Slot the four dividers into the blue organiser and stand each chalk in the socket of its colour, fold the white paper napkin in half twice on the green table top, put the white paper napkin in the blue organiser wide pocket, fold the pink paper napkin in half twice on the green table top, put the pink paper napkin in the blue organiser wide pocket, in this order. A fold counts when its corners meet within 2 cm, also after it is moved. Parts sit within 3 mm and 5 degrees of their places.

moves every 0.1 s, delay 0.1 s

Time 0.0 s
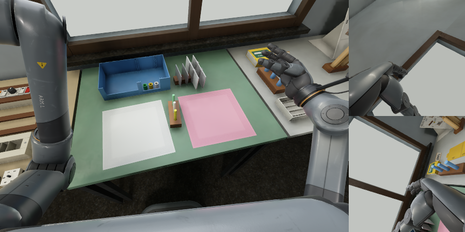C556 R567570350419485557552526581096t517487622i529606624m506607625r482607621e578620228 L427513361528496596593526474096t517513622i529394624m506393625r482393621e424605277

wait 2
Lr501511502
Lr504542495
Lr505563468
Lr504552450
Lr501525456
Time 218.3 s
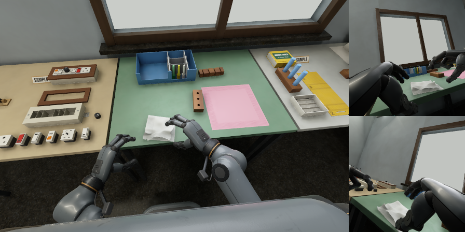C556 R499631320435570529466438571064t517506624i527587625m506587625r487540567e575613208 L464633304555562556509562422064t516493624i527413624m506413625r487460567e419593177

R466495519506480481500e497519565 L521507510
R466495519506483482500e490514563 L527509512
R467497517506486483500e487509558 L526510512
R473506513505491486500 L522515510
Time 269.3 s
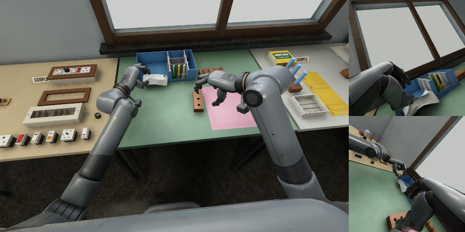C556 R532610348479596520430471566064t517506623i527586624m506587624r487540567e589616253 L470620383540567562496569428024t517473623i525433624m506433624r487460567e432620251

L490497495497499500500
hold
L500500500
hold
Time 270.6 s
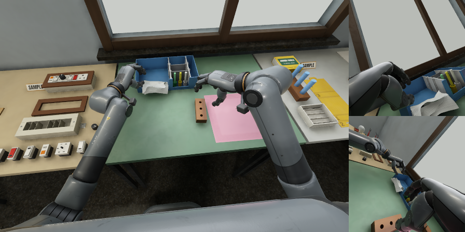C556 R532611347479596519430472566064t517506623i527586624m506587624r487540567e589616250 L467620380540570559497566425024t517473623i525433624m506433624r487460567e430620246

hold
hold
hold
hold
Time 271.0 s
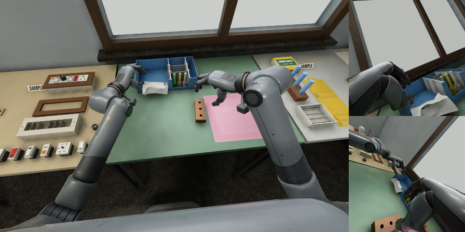C556 R532610348479596520430471566064t517506623i527586624m506587624r487540567e589616254 L467619382540569560497567425024t517473623i525433624m506433624r487460567e430620250

hold
hold
hold
hold
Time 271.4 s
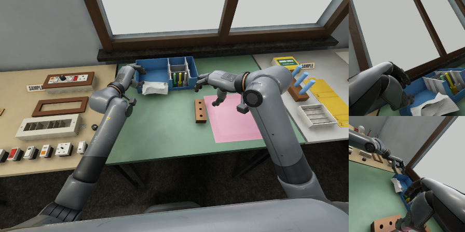C556 R532610348479596520430471566064t517506623i527586624m506587624r487540567e589616254 L467619381540569560497566425024t517473623i525433624m506433624r487460567e430620250

L505502510495499505500t500499500i500501500m500501500
L511502518491497511500t500496500i500504500m500504500e513495526
L515501522489496514500e508490535
L515502524488495515500i500504500m500504500e501485539
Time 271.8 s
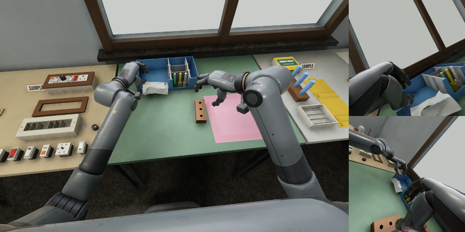C556 R532610348479596520430471566064t517506623i527586624m506587624r487540567e589616253 L469620386531578555493559420020t517471623i525435624m506435624r487460567e432619255

L514503525488495515500t500499500i500501500m500501500e501481542
L513506524488496513500t500498500i500501500m500501500r500500498e501478542
L513514522487497511500t500501500i500499500m500499500r500501500e506478538
L512522519487498508500t500498500i500502500m500502500r500500499e506477534
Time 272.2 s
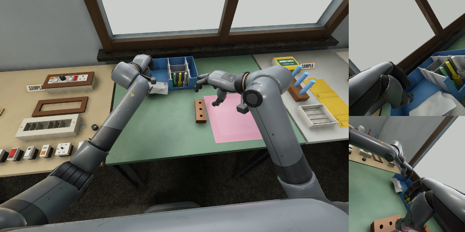C556 R532610348479596520430471566064t517506623i527586624m506587624r487540567e589616253 L474623396510591540488541410015t517469623i525437624m506437624r487460566e433612272

L509527514489500505500t500500501i500501500m500501500r500500501e503481525
L504529509492500502500t500498500r500499500e504488515
L502526504495500501500t500500501r500500501
L501519501497500500500
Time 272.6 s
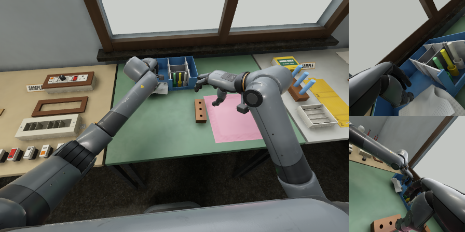C556 R532610348479596520430471566064t517506623i527586624m506587624r487540567e589616253 L477635401503596526487526404014t517468624i525438624m506438624r487459566e435604283

L500512501
L500508501t500500499e497498502
L500505501t500500499e494497502
L499504500e494497502
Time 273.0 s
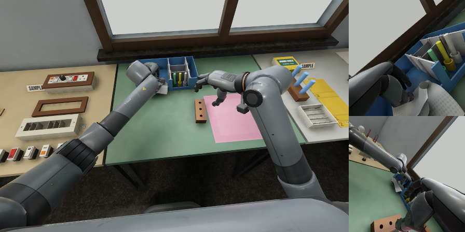C556 R532610348479596520430471566064t517506623i527586624m506587624r487540567e589616253 L477640402503597524487525404014t517469624i525438624m506438624r487460567e436603285

hold
hold
hold
Lt500501501
L499503503501500500500
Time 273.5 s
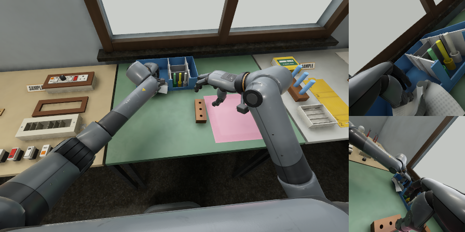C556 R532610348479596520430471566064t517506623i527586624m506587624r487540567e589616254 L477640402503597524487525404013t517468623i525438624m506438624r487460567e435602285

L499504506502500500500
L498505509504500500500
L498505512506500499500
L497505513507500499500
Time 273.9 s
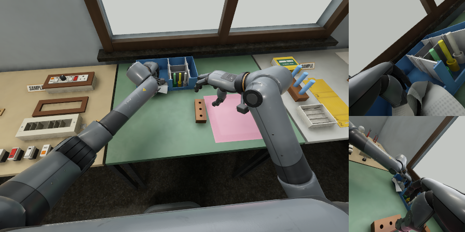C556 R532610348479596520430471566064t517506623i527586624m506587624r487540567e589616254 L477640405504596529486529405015t517470624i525438624m506438624r487460567e435602286

L496505514507500499500e502499502
L496506514507500499500t500496499e501497503
L496506514507500499500e503497503
L496506514507500499500t500495499e506499502
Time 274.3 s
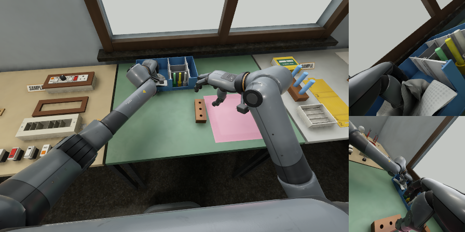C556 R532610348479596520430471566064t517506623i527586624m506587624r487540567e589616254 L476640410505592538487538409016t517471624i525438624m506438624r487460567e436601287

L497504514507500499500e509500502
L496503513507499499500e512500501
L497502512508499499500e514499501
L499502508506500499500e512500501
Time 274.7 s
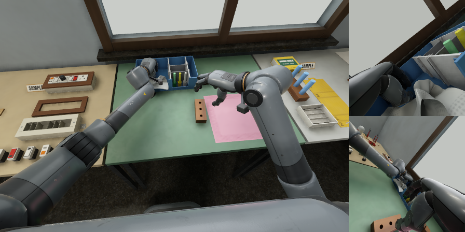C556 R532610348479596520430471566064t517506623i527586624m506587624r487540567e589616254 L475640415506588547488547413011t518466623i525438624m506438624r487460567e439600288

Lt499501500
Lt499502500
hold
Lt499503500
L499497500t499503501
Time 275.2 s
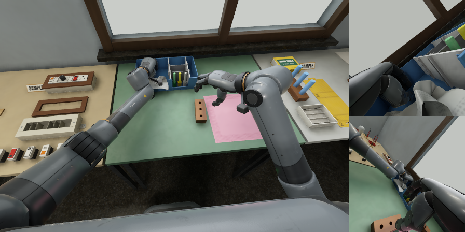C556 R532610348479596520430471566064t517506623i527586624m506587624r487540567e589616254 L475640417507586550488550414012t517466623i525438624m506438624r487460567e442600289

L499487500
L499475499
L500465496
L497463490501502500500t501499500
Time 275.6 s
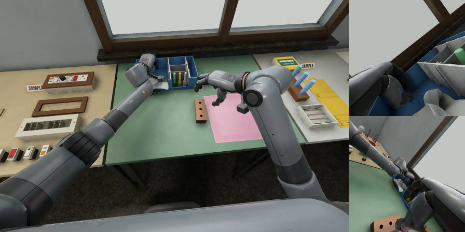C556 R532610348479596520430471566064t517506623i527586624m506587624r487540567e589616253 L475633416507586550488550414015t516469624i525438624m506438624r487460567e439600288

L493468480502504500500
L488477472502505500500
L486484466502506499500
L485488465502506499500
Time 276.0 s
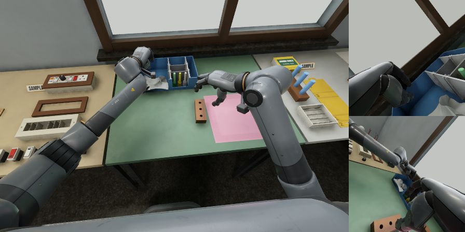C556 R532610348479596520430471566064t517506623i527586624m506587624r487540567e589616253 L472620407510585552483553417014t517468624i525438624m506438624r487460567e426601283

L486490467502506499500e465501475
L489492472502505499500e470498478
L491494478502504500500
L494496486501503500500
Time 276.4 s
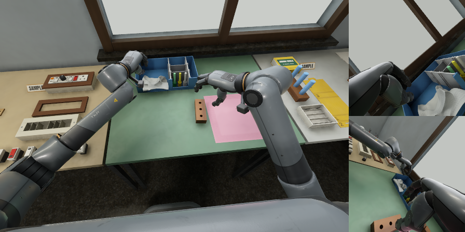C556 R532610348479596520430471566064t517506623i527586624m506587624r487540567e589616253 L467617393515583553478555420014t517468624i525438624m506438624r487460567e412603272

hold
hold
hold
L500500500
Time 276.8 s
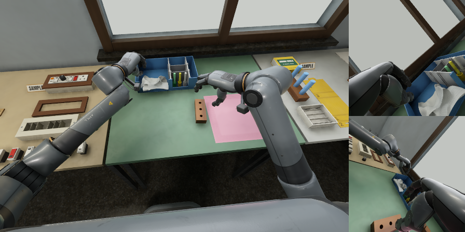C556 R532610348479596520430471566064t517506623i527586624m506587624r487540567e589616253 L466616391516583553476556421014t517468624i525438624m506438624r487460567e408602269

B504500500
B516500500
B529500500
B533500500
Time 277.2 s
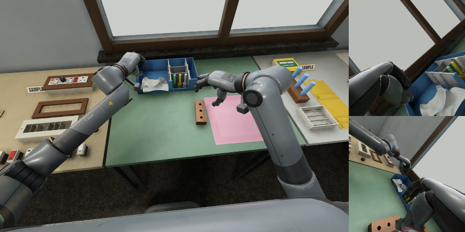C555 R532610349479596521430471565064t517506623i527586624m506587624r487540567e589616254 L465615392516583554476556421014t517468624i525438624m506438624r487460567e408602270

B524500500
hold
hold
hold
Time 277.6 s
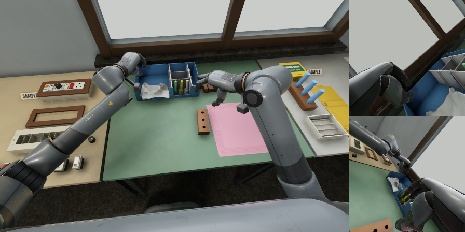C556 R532611347479596519430472566064t517506623i527586624m506587624r487540567e589616251 L466617390516583553476555420014t517468624i525438624m506438624r487460567e408602267

hold
hold
hold
hold
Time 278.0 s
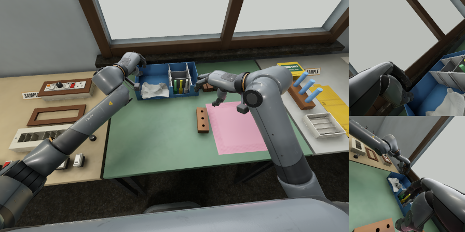C556 R532610348479596520430471566064t517506623i527586624m506587624r487540567e589616252 L466616391516583553476556420014t517468624i525438624m506438624r487460567e408602269

hold
hold
hold
R490501509501497498500t500505500i499495500m500496500 L496503487500501497500
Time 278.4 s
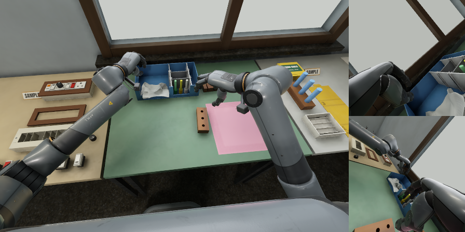C556 R532610348479596520430471566064t517506623i527586624m506587624r487540567e589616254 L466616391516583553476556421014t517468624i525438624m506438624r487460567e408602270

R478500517502494496500t500511500i499489500m500490500 L492504471501503493500
R469499523503492495500t500513500i499487500m500488500 L488507459502504490500
R464499527503490494500t500512500i499488500m500488500 L486508453502505489500
R462499530503489493500t500510500i499488500m500488500 L487509451501506489500
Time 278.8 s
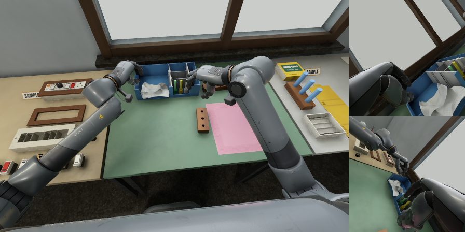C556 R522610356483596521423474558043t517517623i526575625m506577624r487540567e587615263 L463618378527580554479560423014t517468624i525438624m506438624r487460567e403605258

R462500531503489493500t500509500i500496500m500490500 L488508452501505489500
R462500531504489494500t500507500i500495500m500495500 L489507457501505490500
R461500530504489494500t500502500m500497500 L491506463501504491500
R461503530504489493500t500499500i500499500m500499500e472483536 L492505471501503493500
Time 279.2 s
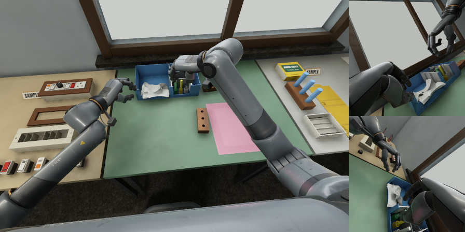C556 R506610369489597523412480543023t517527624i525567625m506566624r487540567e580609283 L458620358543573553483564425014t517468624i525438624m506438624r487460567e397604237

R462506530504489494500t500504499i500498499m500496499r500500499 L494504479501503495500
R463509529504490494500t500501500i500499500m500499500r500500499 L497502489500502497500
R466512527504491494500t500503500i500498500m500499500
R470512523503491495500t501508498i500496499m500497499r500500498
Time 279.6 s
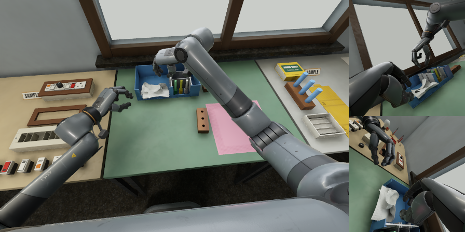C556 R490613382495596526405488528020t517528623i525565624m506564624r487540566e568601298 L457622351549570552485566426014t517468624i525438624m506438624r487460567e395602227

R474510519502492496500t500501500i500501500m500501500r500500501
R480508516502494497500t500498501i500501501
R485506511502496498500i500502501
R492503506
